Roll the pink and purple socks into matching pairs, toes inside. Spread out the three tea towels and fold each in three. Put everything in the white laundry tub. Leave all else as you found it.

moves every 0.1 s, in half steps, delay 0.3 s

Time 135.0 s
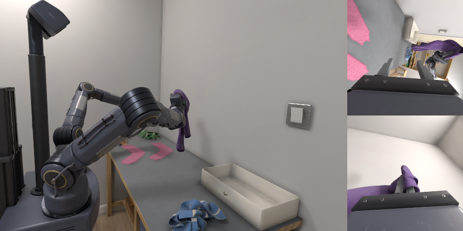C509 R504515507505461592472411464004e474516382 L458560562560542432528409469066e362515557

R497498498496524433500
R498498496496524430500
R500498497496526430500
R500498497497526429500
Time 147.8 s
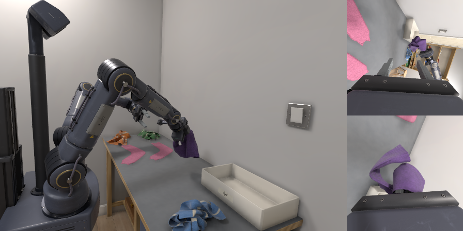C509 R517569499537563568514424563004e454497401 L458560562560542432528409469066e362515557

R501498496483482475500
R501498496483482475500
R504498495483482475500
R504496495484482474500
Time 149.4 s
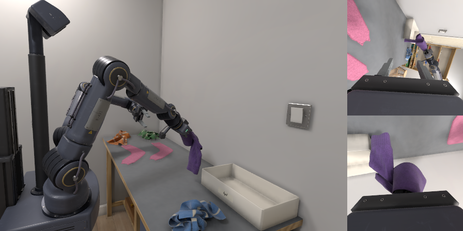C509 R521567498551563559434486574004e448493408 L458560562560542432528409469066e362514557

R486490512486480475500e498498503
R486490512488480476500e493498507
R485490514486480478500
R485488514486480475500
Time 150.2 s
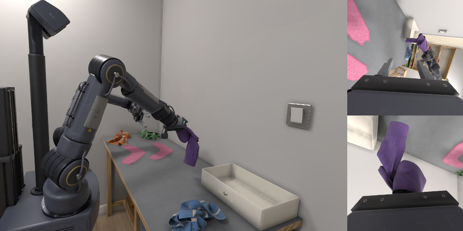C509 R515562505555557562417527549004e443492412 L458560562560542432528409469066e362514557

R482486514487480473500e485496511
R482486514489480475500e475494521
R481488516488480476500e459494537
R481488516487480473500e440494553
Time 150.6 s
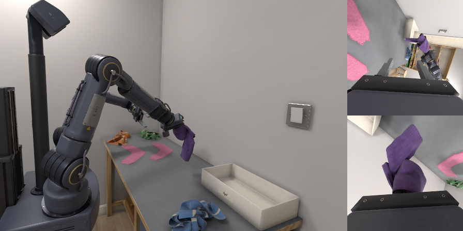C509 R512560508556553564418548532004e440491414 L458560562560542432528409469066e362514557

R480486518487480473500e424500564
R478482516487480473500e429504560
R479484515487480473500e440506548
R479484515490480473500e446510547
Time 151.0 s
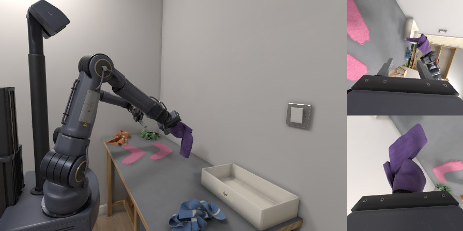C509 R508557513555548568425565514004e427490424 L458560562560542432528409469066e362515557

R478486516490480473500e444514546
R477484515490482473500e447518543
R477484515490482473500e447520543
R474486516488482472500e447524546
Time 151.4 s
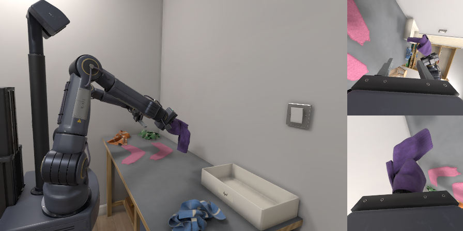C509 R502554517553543573441580495004e415492435 L458560562560542432528409469066e362514557

R473488517488480472500e440536555
R473488517490480473500e430556573
R474486516492482474500e426574585
R471486516491482471500e430588587
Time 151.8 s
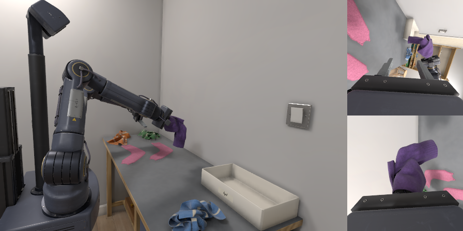C509 R497552521551540576458589482004e402497445 L458560562560542432528409469066e362514557

R473488513493484475500e448584571
R480490508496486482500e468570551
R490494503497492490500e486538527
Re496512509
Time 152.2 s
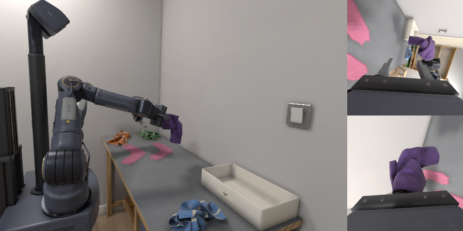C509 R491549525548535580479594472004e388514461 L458560562560542432528409469066e362514557

R500498497
hold
hold
hold
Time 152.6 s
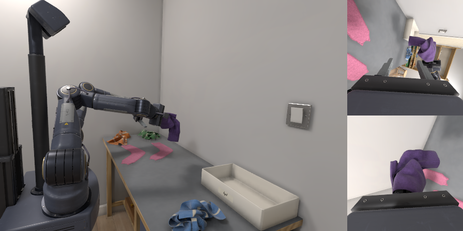C509 R490548525547534581483594470004e386519465 L458560562560542432528409469066e362514557

hold
hold
hold
hold
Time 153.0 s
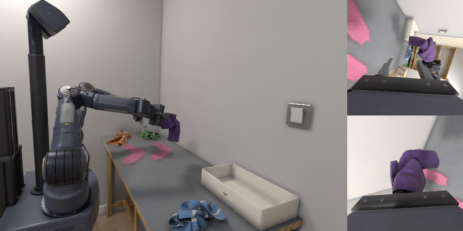C509 R490549525547535581483594470004e386519465 L458560562560542432528409469066e362514557

hold
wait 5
R500498497518512530500e499506504
R500498497535526560500
R500498497540530571500e509466474
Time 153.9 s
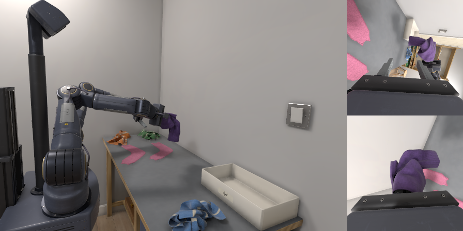C509 R490549525547535581483594470004e386519465 L458560562560542432528409469066e362514557

R498498496540530571500
R500498497540530571500e524444453
R500498497542532572500
R498498496542530572500
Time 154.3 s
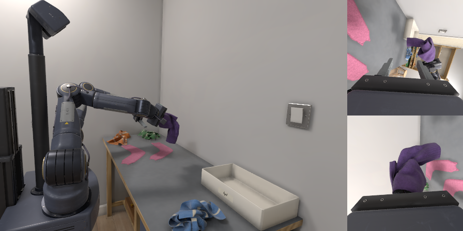C509 R490548525547535581442582498004e388513460 L458560562560542432528409469066e362514557

R498498496540530571500
R500498497542532572500
R500498497542532572500
R498498496542530572500
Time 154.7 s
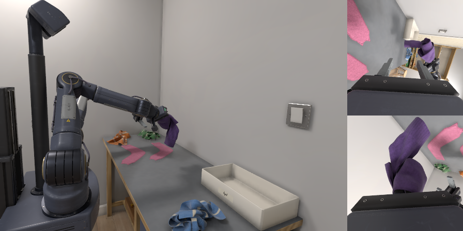C509 R490549525546535581413536534004e394502450 L458560562560542432528409469066e362514557

R498498496542530572500
R500498497542530572500
R500498497540530571500e540480465
R500498497541530574500
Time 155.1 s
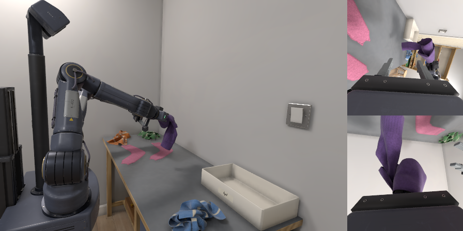C509 R490548525547535581422474556004e402495440 L458560562560542432528409469066e362514557

R500498497542530572500
R500498497542530572500
R498500496542530572500
R498498496540530571500
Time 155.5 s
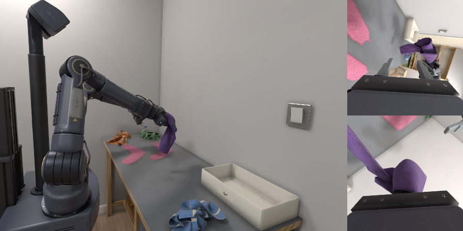C509 R490548525546535581463424554004e411491432 L458560562560542432528409469066e362514557

R498498496542530572500
R500498497540530571500
R500500497540530571500
R498498499540530571500
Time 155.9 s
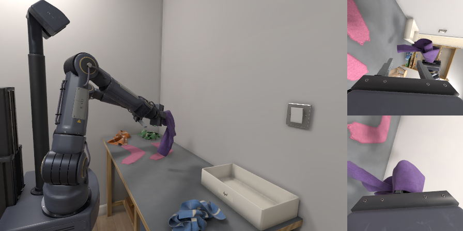C509 R490548525546534582522406527004e419489426 L458560562560542432528409469066e362514557

R497498498540530571500
R498496496540530571500
R500498497540530571500
R500498497542530572500
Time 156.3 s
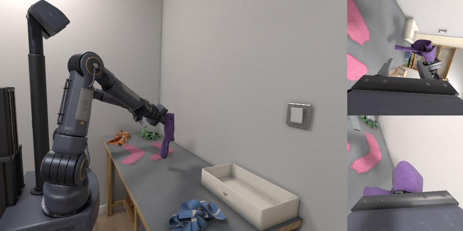C509 R490548525547535581570429490004e424488422 L458560562560542432528409469066e362514557

R500498497542530572500
R500498497541530569500
R498498499539528565500
R497498498523516539500
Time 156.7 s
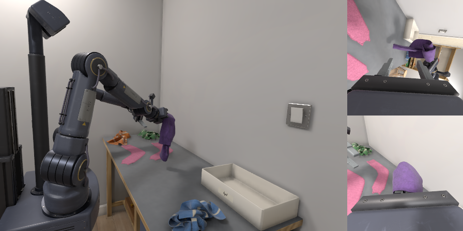C509 R490548525547535581588483457004e428488419 L458560562560542432528409469066e362514557

R498498496508506516500
hold
R500498497
hold
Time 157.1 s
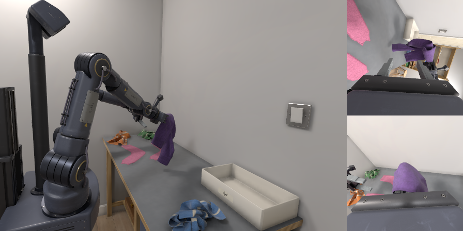C509 R490548525547534582579526444004e431489418 L458560562560542432528409469066e362514557

hold
hold
hold
hold
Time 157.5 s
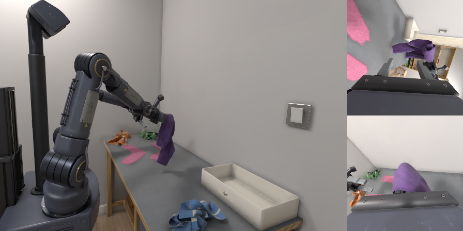C509 R490548525547535581578527444004e431489418 L458560562560542432528409469066e362514557

hold
hold
hold
hold
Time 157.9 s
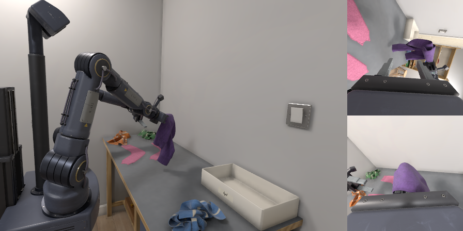C509 R490548525547535581578527444004e431489418 L458560562560542432528409469066e362514557

hold
hold
hold
hold
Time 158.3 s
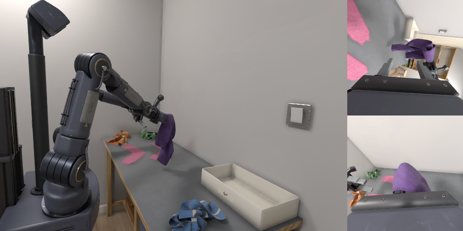C509 R490548525547535581578527444004e431489418 L458560562560542432528409469066e362514557

hold
hold
hold
hold
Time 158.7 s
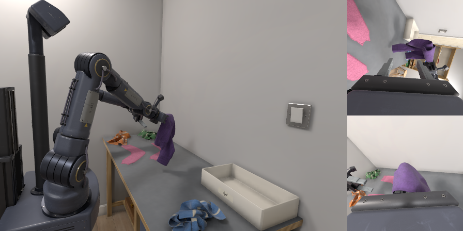C509 R490548525547535581578526444004e431489418 L458560562560542432528409469066e362514557

hold
hold
hold
hold
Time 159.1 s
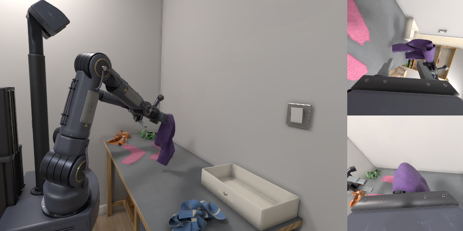C509 R490548525547535581578527444004e431489418 L458560562560542432528409469066e362514557

hold
hold
hold
hold
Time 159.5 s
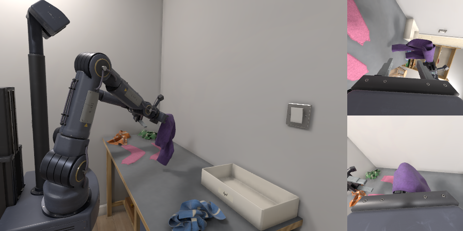C509 R490548525547535581578527444004e431489418 L458560562560542432528409469066e362514557

hold
hold
hold
hold
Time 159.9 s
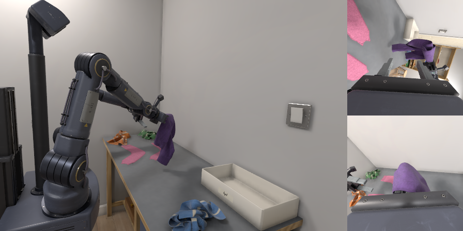C509 R490548525547535581578527444004e431489418 L458560562560542432528409469066e362514557

hold
hold
hold
hold
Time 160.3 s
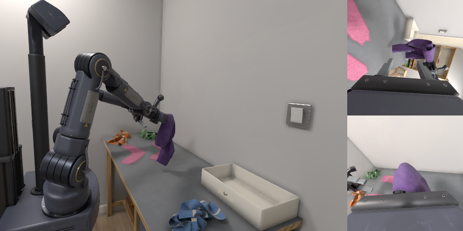C509 R490548525547535581578527444004e431489418 L458560562560542432528409469066e362514557

hold
hold
hold
hold
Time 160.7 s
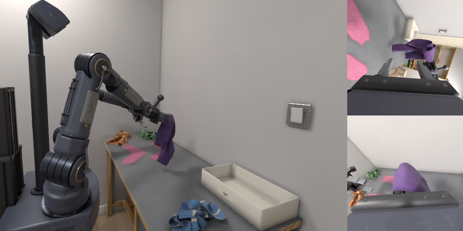C509 R490548525547535581578527444004e431489418 L458560562560542432528409469066e362514557

hold
R499498494499502504500
R497500490499506509500
R496500485497510515500
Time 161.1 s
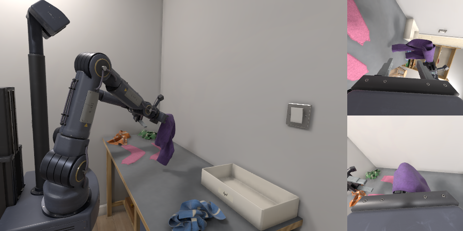C509 R490548525547535581578527444004e431489418 L458560562560542432528409469066e362514557

R496502482495512521500
R495500479494516525500
R494502478493516527500
R491500479493516527500
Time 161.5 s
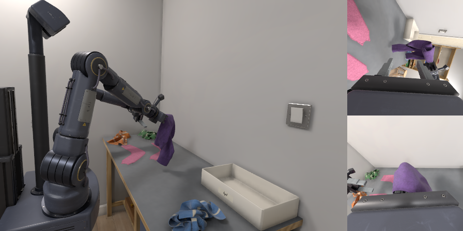C509 R490549523548542577571533438004e426488418 L458560562560542432528409469066e362514557

R495502476492518529500
R494500478492518529500
R492500477493516527500
R492500477493516527500
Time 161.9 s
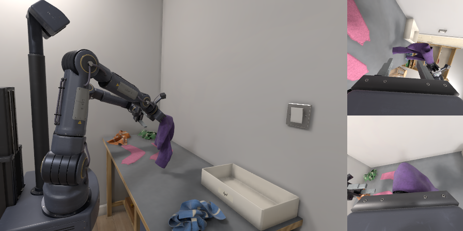C509 R488549519546556569555543428004e418487420 L458560562560542432528409469066e362514557

R494500478493518527500
R492502480493518527500
R492500480493518527500
R494498478497520525500
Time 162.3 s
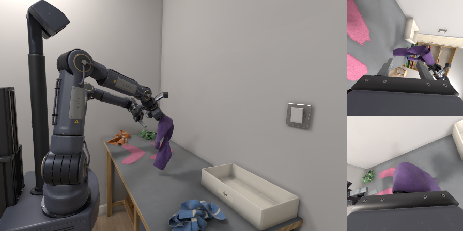C509 R487550514542569560536548420004e414488422 L458560562560542432528409469066e362514557

R496498478498524520500
R495498479499528519500
R496498482500528517500
R497498480498528516500
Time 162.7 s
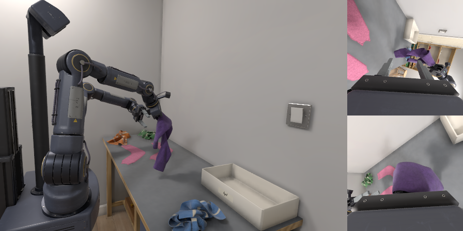C509 R486550510537578551514550414004e412488424 L458560562560542432528409469066e362514557

R496498478498530516500
R495496479500530517500
R494496481500528517500
R497498480498528516500
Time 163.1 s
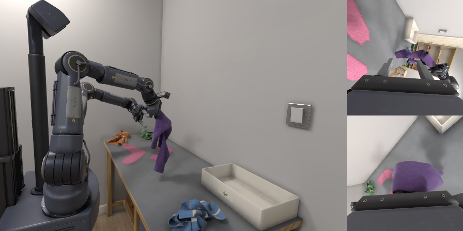C509 R485550506537583542489549414004e408489427 L458560562560542432528409469066e362514557

R497498480498528516500
R494498481500528517500
R495496479500530517500
R494496481500530517500
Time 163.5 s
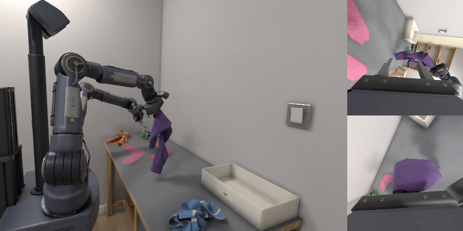C509 R484549503534588534465546418004e406490431 L458560562560542432528409469066e362514557

R496498482498528516500
R496496482498528516500
R496496482500530517500
R496496482500528517500
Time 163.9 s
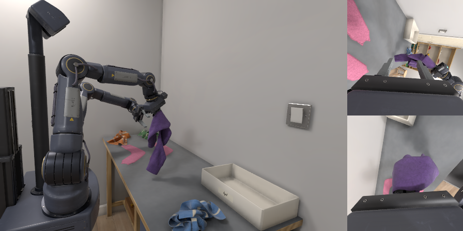C509 R483549499529592527442539428004e405492434 L458560562560542432528409469066e362514557

R496498482500528517500
R495496484500528517500
R495496484498530516500
R496496485499528514500
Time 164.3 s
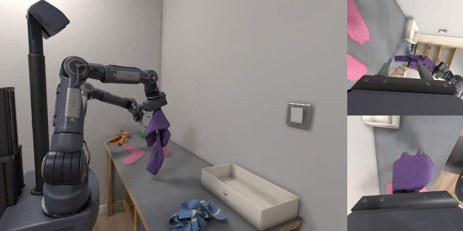C509 R483548496522595521424530443004e406493437 L458560562560542432528409469066e362514557

R496496485501528516500
R496494485503530512500
R498494486506532509500
R498494486508532506500
